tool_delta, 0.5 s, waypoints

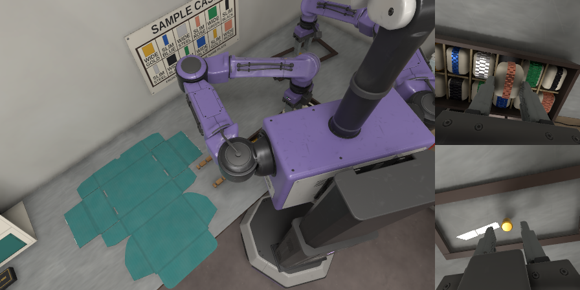R 320 789 964, 0 100 0, 89 0 46, 44. L 212 738 569, 0 100 0, 77 0 64, 43. Base. Camera 846, -8 86 51, 100 10 0

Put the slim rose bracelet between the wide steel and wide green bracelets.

R500500500 L501500543500500500487 B500500500
